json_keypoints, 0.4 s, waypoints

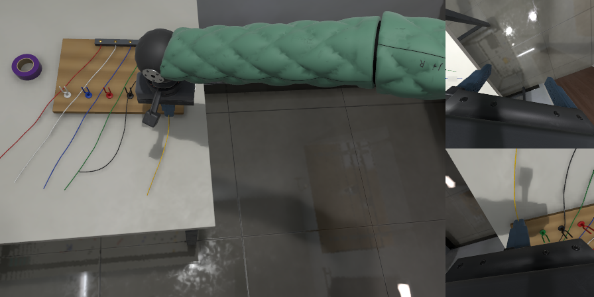R 788 -571 880, 0 0 -100, 84 54 0, 0. L 706 -16 1052, 0 0 -100, 0 100 0, 110. Camera 541 -307 1619, 13 -33 -94, -83 -55 8
{"right": {"points": [788.0, -571.2, 1000.2, 779.3, -576.7, 880.2, 796.1, -565.9, 880.2]}, "left": {"points": [706.4, -15.9, 1171.7, 706.1, 49.4, 1051.9, 706.2, -80.6, 1051.5]}}

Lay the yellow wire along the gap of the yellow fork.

{"right": {"points": [787.3, -570.8, 965.7, 778.7, -576.3, 845.7, 795.4, -565.3, 845.7]}, "left": {"points": [706.5, -15.9, 1171.7, 706.1, 49.5, 1051.9, 706.1, -80.5, 1051.4]}}
